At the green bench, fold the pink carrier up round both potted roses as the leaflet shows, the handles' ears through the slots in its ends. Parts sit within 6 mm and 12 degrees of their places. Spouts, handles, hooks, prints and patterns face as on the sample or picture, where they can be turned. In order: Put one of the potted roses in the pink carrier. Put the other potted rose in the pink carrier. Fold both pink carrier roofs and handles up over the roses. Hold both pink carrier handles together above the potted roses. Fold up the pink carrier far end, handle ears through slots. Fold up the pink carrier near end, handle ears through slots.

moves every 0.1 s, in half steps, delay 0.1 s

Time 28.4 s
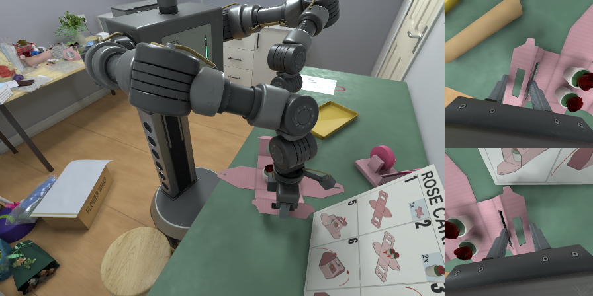C542 R539629332507600499483501402045e476536333 L551629402507600498482499402045e577532448

R499500496498500501540 L501500504500500500540
R499498498498500501538 L501498504501500502540
R501496502 L501498502500500500533
L500498500
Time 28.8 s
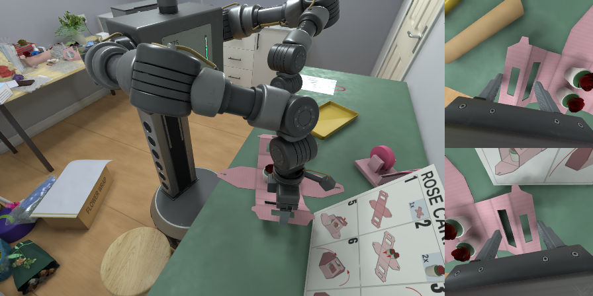C542 R539629332507600498482499402090e476536333 L551629403507600498483499402081e577532449

hold
hold
hold
R500500500
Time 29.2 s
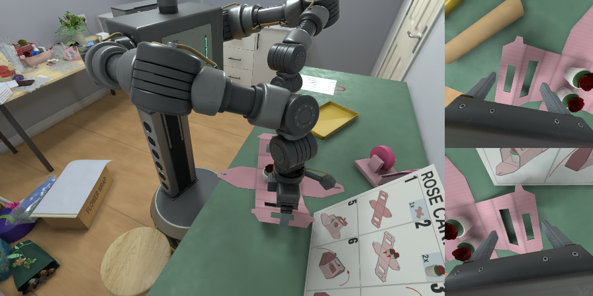C542 R539629332507600498482499402092e477536333 L551629403507600498482499402093e577532449

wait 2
R497492492506500498500 L500486507
R497484485513500498503 L503474515501496502500
R497484485525500495500 L504472519498484504500
R498490494534500493500 L502482520496472508497
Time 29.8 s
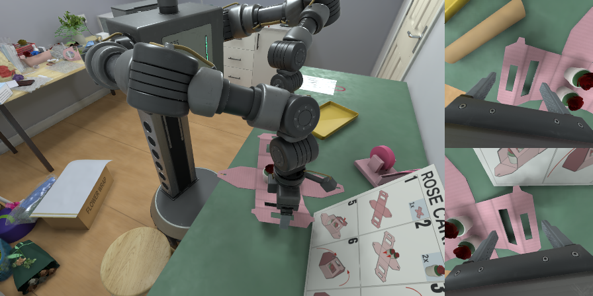C542 R538627330508599507483508402094e474536331 L551625405506600498486499401093e578530452

R497494495540500492500 L502494520492464510500
R501494497542500493500 L501500519494462512500
R501494497534500493500 L501502516492462510497
R502496499528500495500 L501502516492462510500
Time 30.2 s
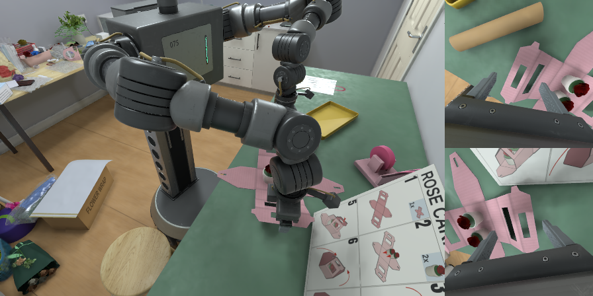C542 R538625329513594532483534407095e471541327 L552624409500600494512494401089e583532459

R499496498517500496500 L502502518492462510500
R499498498509500499500 L501502516494462512500e521508537
L503502515494462512500
L502500513492462510497
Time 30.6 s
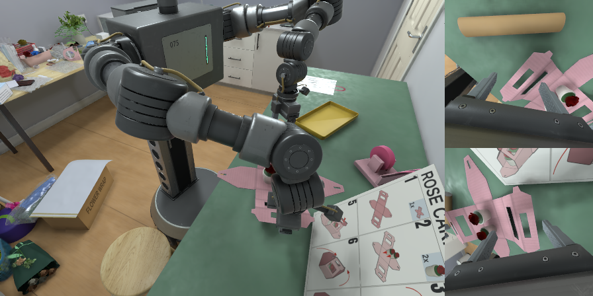C542 R538625329514590540484542411095e471543327 L552625412496599489538491408089e588534466

L503500515492462510500
L500500514492462510500
L500502514494462512500
L500502514494462512497
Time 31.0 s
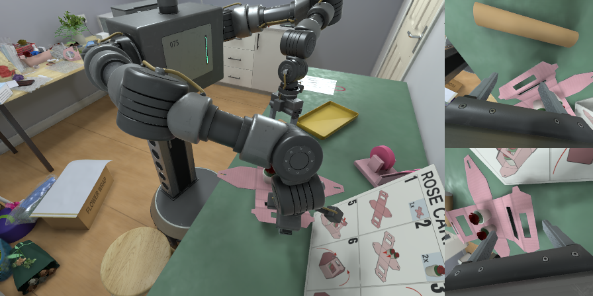C542 R538625329514591540484542411095e471543327 L552625414493598483559490420086e591537474

L505502514492462510500
L503502515492462510500
L503502515492462510500
L503502515494462512500
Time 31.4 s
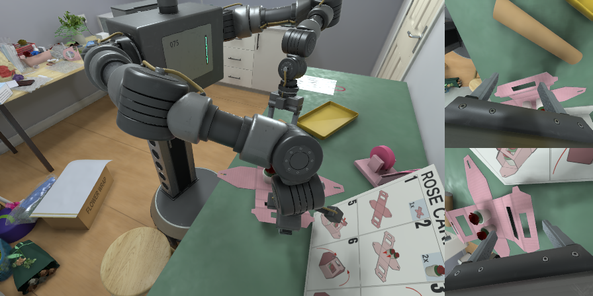C542 R538625329514591540484542411095e471543327 L553625417491597475578491438083e594540481

L503500515494462512500e508508533
L505500514492462510497e506506530
L503500515492462510500e505504533
L504502517492462510496e507512534
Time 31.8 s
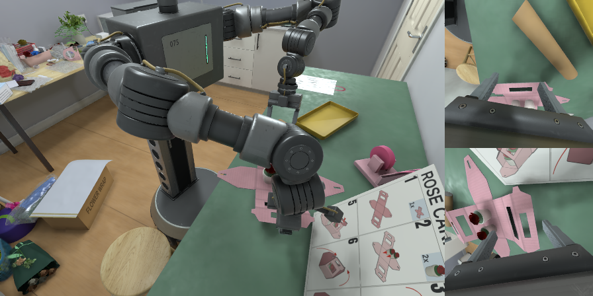C542 R538625329514591540484542411095e471543327 L554625420492595468592495462083e596542488

L505502514494468509500
L504500509496476508500
L502502506498486504500
L499500503
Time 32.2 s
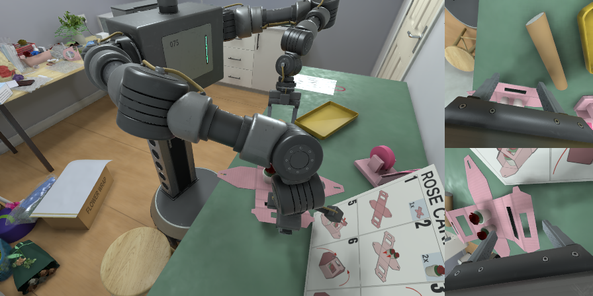C542 R538625329514591540484542411095e471543327 L555626422494593463598500482079e597544493

L498500501500498500500
hold
hold
R502504506 L500510493
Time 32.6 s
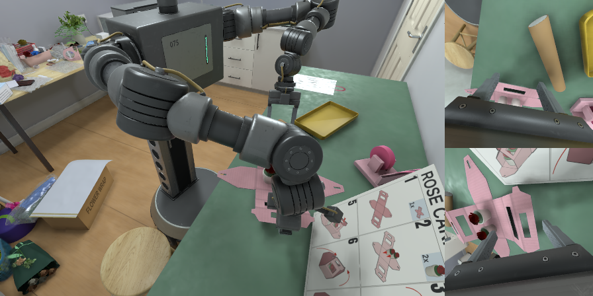C542 R538625329514591540484542411095e471543327 L554626422494593463599500483079e597544493

R502510511 L497520485
R503518515 L496534473
R502520518 L495542467
R504518517 L494540470
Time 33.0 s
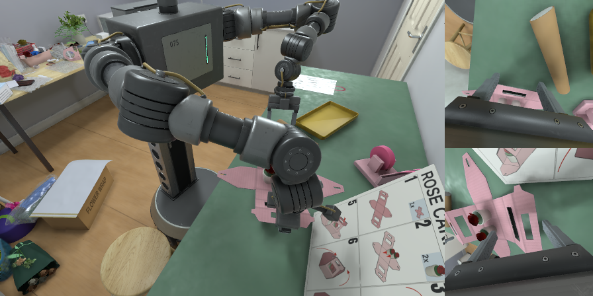C542 R539628332514591540484542411095e471545327 L554633417494593463598500483079e596548488

R503512515 L496528476
R502500513499500496500 L498506482496500501500
R503484515498502494500 L496488483491500501500
R505468518499504491500 L495470479487500502500
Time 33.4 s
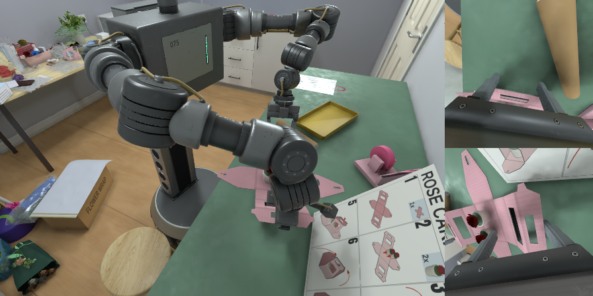C542 R539628334516590539484542410095e469545325 L553634414493592461598500483079e596552485

R505456525499506488500 L493458473482500502500
R507452527498506487500 L495454467479500505500
R507452532498506487500 L493454466479500505500e502492518
R508454533498506487500 L494456463479500505500e502494513
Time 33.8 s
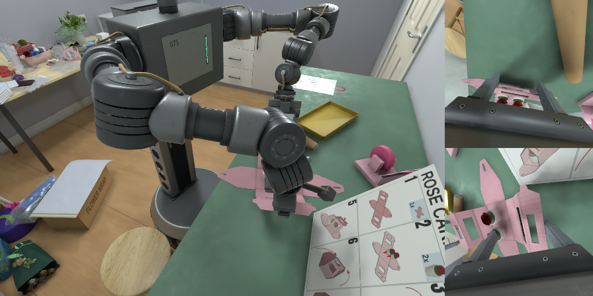C542 R541620339525589537484542410095e462542322 L552626408491586450599500483079e597550489

R509456538500506486500 L493456458478500503500e501496509
R509460538499506484500 L492462457478500503500
R510464542498506487500 L490466454479500505500
R512466545498506487500 L490468451479500505500
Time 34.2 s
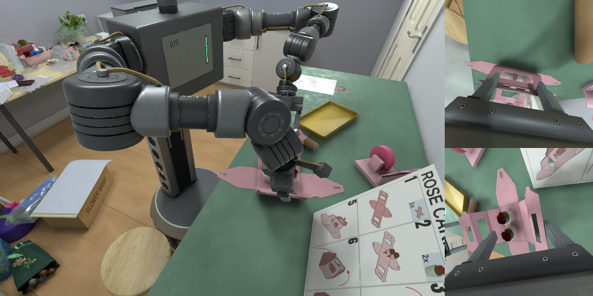C542 R542612347535587535485542411095e456540319 L550618399489578438598500483079e597551489

R513470547498506487500e488490496 L493472451478500503500
R511476548498506487500 L492478452478500503500
R514478551497506485500 L492484452478500503500
R513484554497508485500 L492488452479500505500
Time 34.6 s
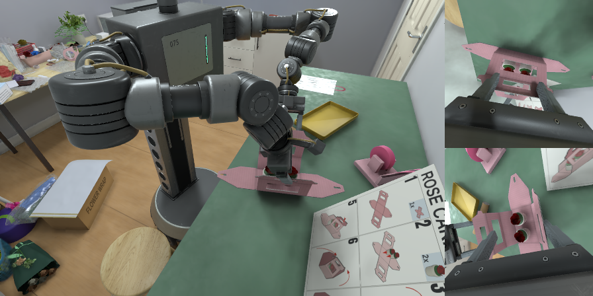C542 R545606356544584531484542410095e454539319 L549614390487568427598500483079e597556488

R515490553497508485500 L492490452476500504500
R515498553495506486500 L490494451476500504500
R514502549492504488500 L491498455478500503500
R509510535481504494500 L494500470
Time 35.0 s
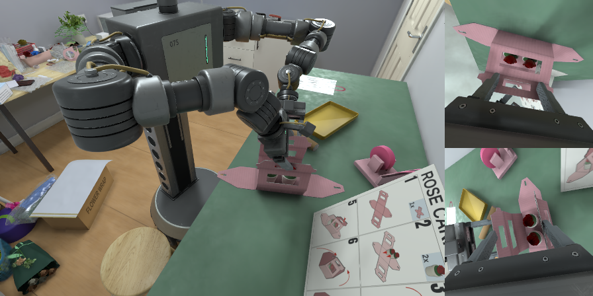C542 R548605367554580525484539409095e456540319 L547613379486555417598500483079e596566487

R506518515470502502500 L496500488494500502500
R502520506463500506500
R503518501461500507500 L501500502
R503516501466500507500 L502500503
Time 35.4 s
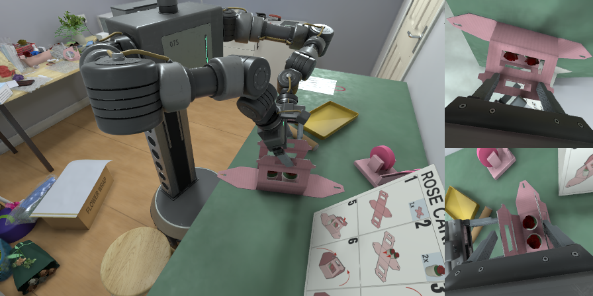C542 R548609368552585504483515403095e466535326 L547612379485553417598500483079e596568487

R502512499475500505500
R500508500485500503500
R499504498491500501500
hold
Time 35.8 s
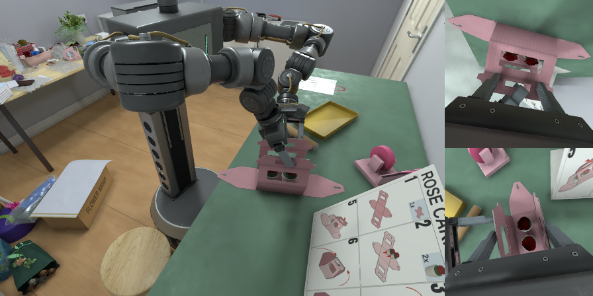C542 R549611368550586496483505402095e472532331 L547613379485553417599500483079e596568487

hold
hold
R498506494498500501497e499492503 L501498516
R496510488494498502500e502496503 L505498533
R496516488494498502482 L511500555
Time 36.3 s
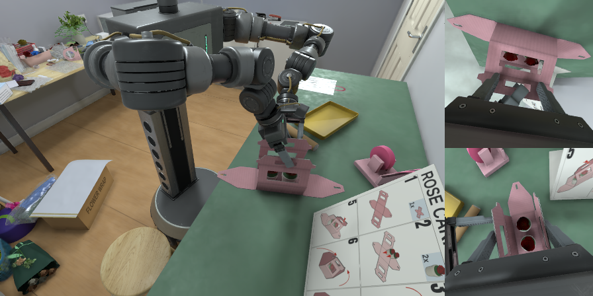C542 R548612367550587494483504402095e472531331 L547612380485553417599500483079e596568490

R497516492494500502490 L518504565502504499500e506494569
R497516495498500501490 L532510558505514497500e507482570
R499510498498500501490 L548516542509524492497e503476554
R499506498500500500490 L560524520514530488500
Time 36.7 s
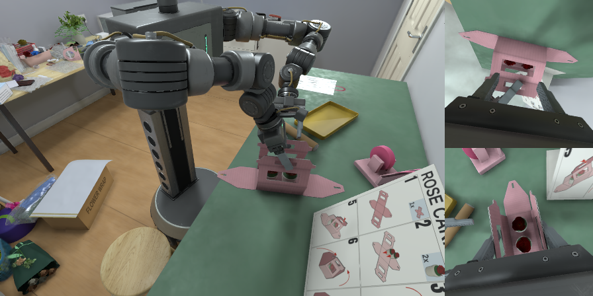C542 R548614366549587492483501401081e473533331 L552613392482555419597499477079e598565503

R500502500500500500490 L563526507516534489500
R500502500500500500490 L565526499516534489500
R500502500500500500490 L563526500518534488496
R500502500500500500490 L563526500518536488500
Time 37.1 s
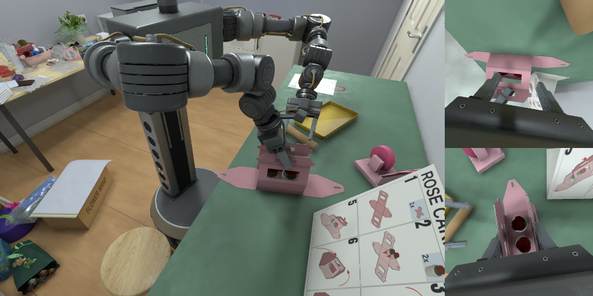C542 R548615366549587492483500401055e473533331 L564619393469565430589495455072e598560501

R500502500500500500490 L563524500518536488500
R500500500500500500490 L563526500516534489500
R500500500500500500490 L564524502515534487497
R500500500500500500490 L566526503516536489500
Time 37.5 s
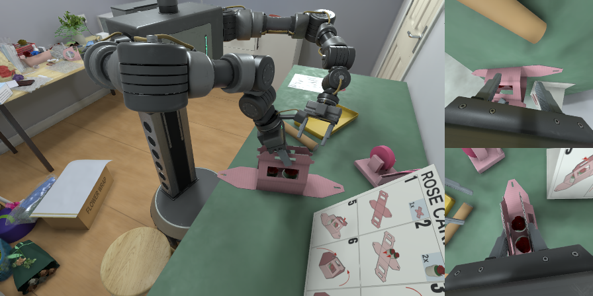C542 R548615366549587492483500401035e473533331 L577624394460575447575495435069e597555490

R500500500500500500490 L566524501518536488500
R500500500500500500490 L566526501516534489500
R499500498500500500490 L563524500515532487500
R500500500500500500491 L553520503512526489500
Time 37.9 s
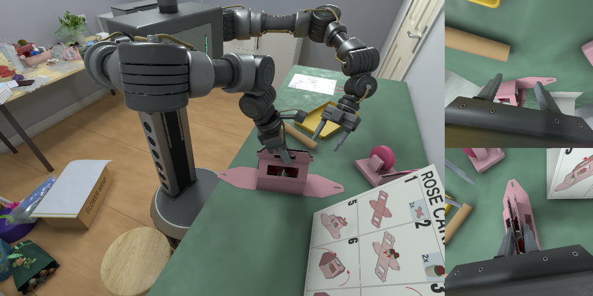C542 R548615366549587492483500401016e473533331 L592629394455583469555498416069e592549471

R500500500 L539512500509518492497
R500500500500500500497 L520508501505510494500
hold
R500500500500500500505
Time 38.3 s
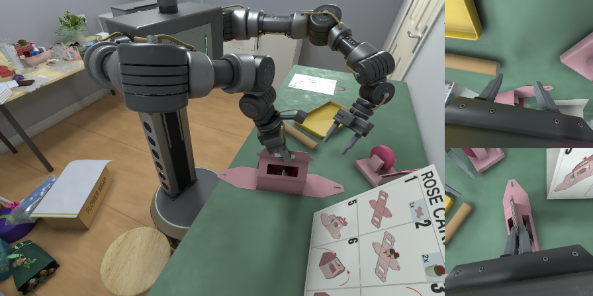C542 R548615366549587492483500401004e473533331 L597631394456586476547500412066e588548461

hold
hold
hold
R500500500500500500497
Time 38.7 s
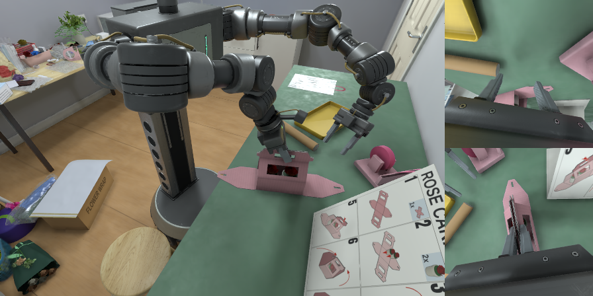C542 R548615366549587492483500401008e473533331 L597631394456587476547500412066e588548461

hold
hold
R500500500500500500505
R500500500500500500497
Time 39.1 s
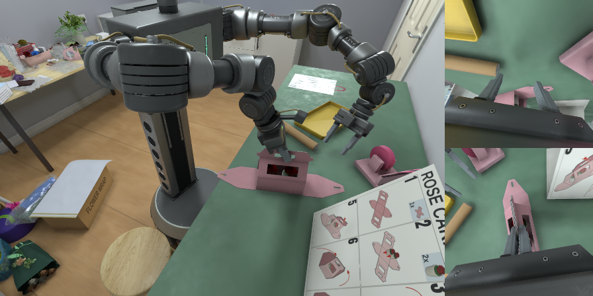C542 R548615366549587492483500401004e473533331 L597631394456587476547500412066e588548461

hold
hold
R500500500500500500504
hold
R500500500500496500500
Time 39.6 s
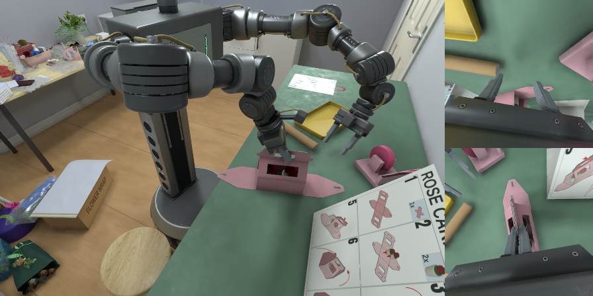C542 R548615366549587492483500401003e473534331 L597631394456587476547500412066e588548461

R500500500500490500500
R499502503500482500500
R499502503500478500500
R499502503500476500500
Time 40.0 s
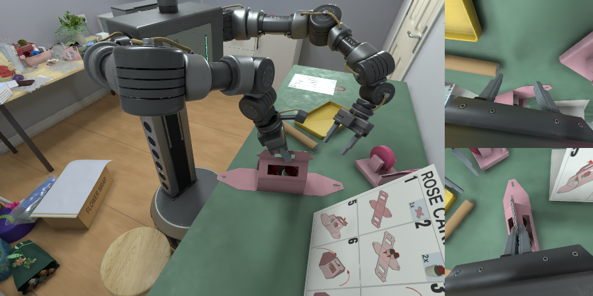C542 R548615366549587497493500400003e471534329 L597631394456587476547500412066e588548461

R499502503500474500500
R499500503500474500500
R499500503500474500500
R499500503502476499500
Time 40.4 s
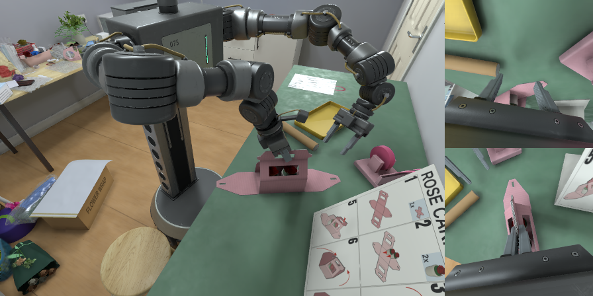C542 R548615367549587506512500401004e468536327 L597631394456587476547500412066e588548461

R499502503502476499500
R499500503500474500500
R499500503499474498500
R496498501502476496500
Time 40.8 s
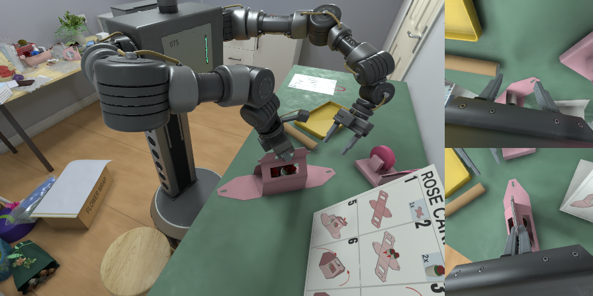C542 R548615367548587514528500404004e466537325 L597631394456587476547500412066e588548461

R493494500503476493500
R491492497504476488500e464508479
R491492497505476487500
R489492495505480489500
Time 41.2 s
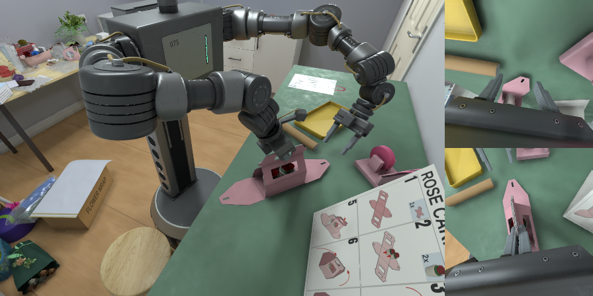C542 R546614367550583524543501410003e460539321 L597631394456587476547500412066e588548461

R491494497504486492500
R496496498503492493500
hold
hold
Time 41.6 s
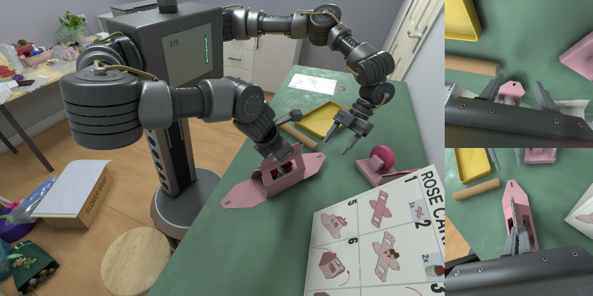C542 R545613366551582528547500412003e456540319 L597631394456587476547500412066e588548461

hold
R500500500
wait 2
L492508498500500500486
L485518496500500500467
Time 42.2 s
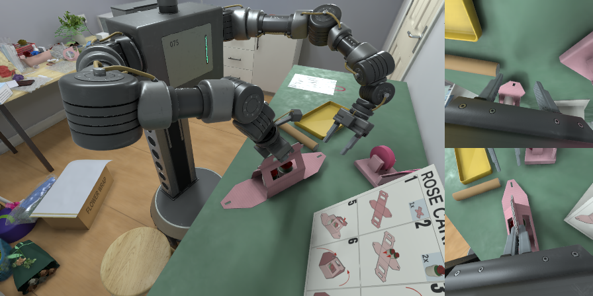C542 R545613366551581528547500412003e456540319 L597631394456587476547500412066e588548462

L477528494
L475530493501500502465
L474530491
L477530491500500500488
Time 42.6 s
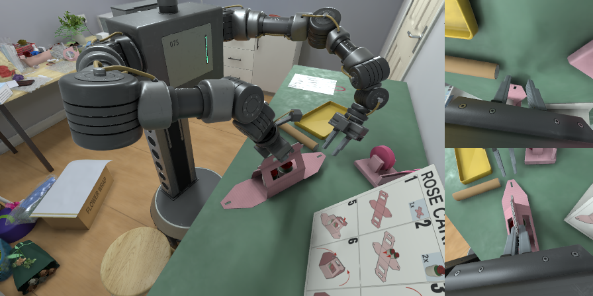C542 R545613366551581528547500412003e456540319 L592636393456586477547500412020e588552461

R504502502500500500500 L479520490
R507504503498500504500 L483510492
R511508505496498508500 L485494493
R515508507496500508500 L488482494
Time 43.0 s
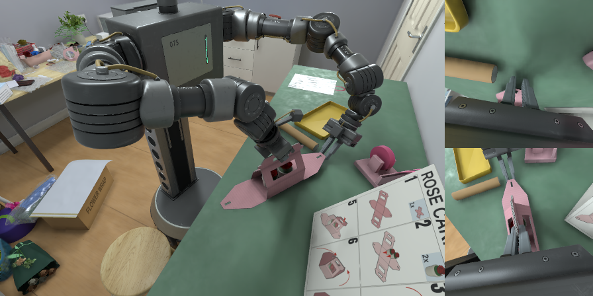C542 R545614366547584526547501412004e459539321 L588640392456587477547500412014e588554461

R514508510496500505500 L487472492
R513506508498500504500 L485470493
R509506506 L483466492e503472505
R505508504 L482464491
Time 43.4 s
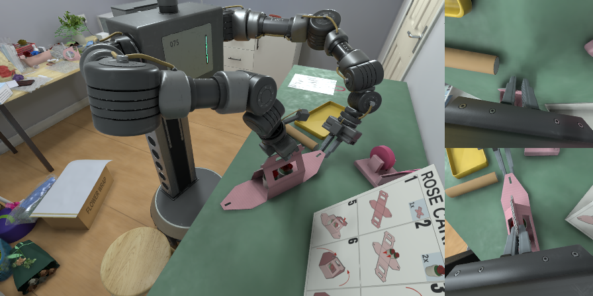C542 R547615368543587524547500412003e464537324 L586634390456587476547500412014e588550462

R503510505 L477460487
R502510506 L471458483500500500503
R503510508500500500500 L465458481
R503510508 L462460480500500500506
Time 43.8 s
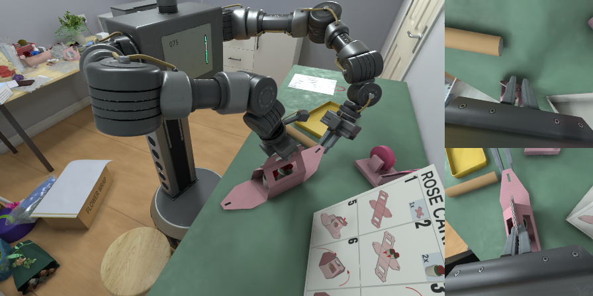C542 R547616368544587524547500412003e464538324 L580626387456587476547500412017e588545462

R503510508 L458466478
L456472475499500503500
R502508506 L452480472
L453488474
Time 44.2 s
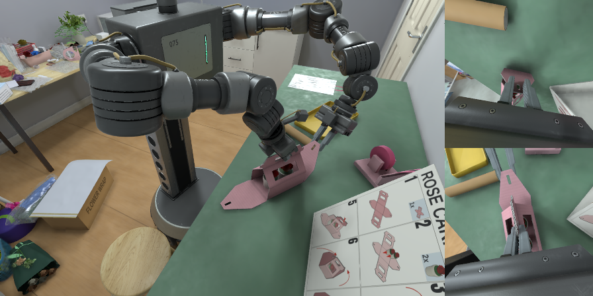C542 R546616368544587523547500412003e464538324 L573620383456586476547500412020e586542460

L458494478500500500500
L469496483
L483498490
L494500495
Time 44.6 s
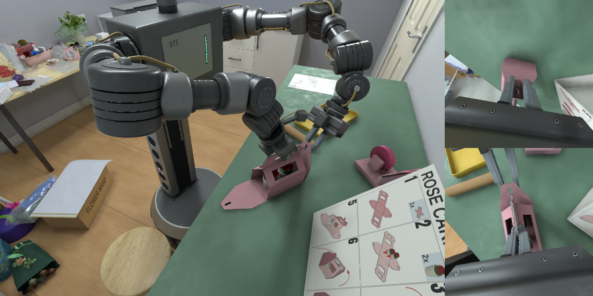C542 R546616369544587523547500412003e464538324 L565619379456587476547500412020e585542457

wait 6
L503502501
hold
hold
hold
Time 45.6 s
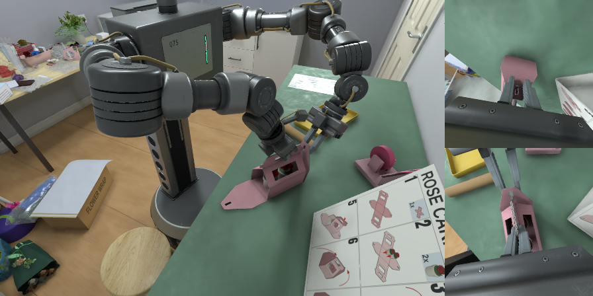C542 R546616369544587523547500412003e464538324 L565619378456586476547500412020e585542457

L496500498
R504506502 L489500495
L484500491
L484502491
L486502490
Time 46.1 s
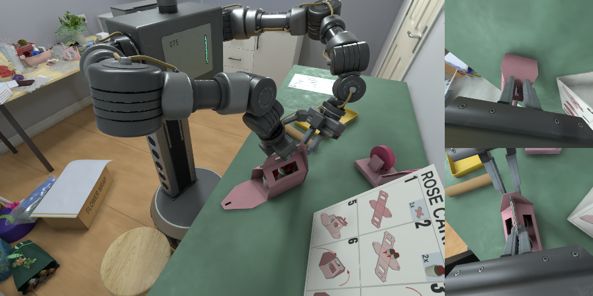C542 R547616369544587523547500412003e464538324 L562619377456587476547500412020e584543456

L487500492
hold
hold
R505506504
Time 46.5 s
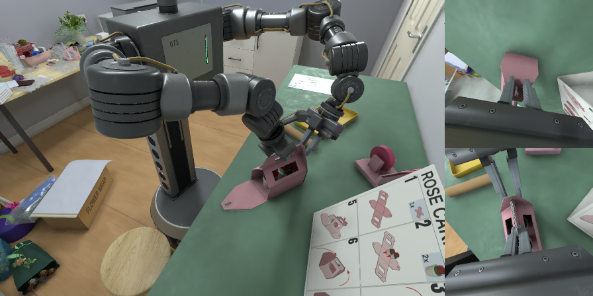C542 R546616368544586524547500412003e463539323 L561619377457587477548500412020e584542455

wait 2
R502502503 L507502503
R501500502499500503513 L518502509
R498500501 L521502510
hold
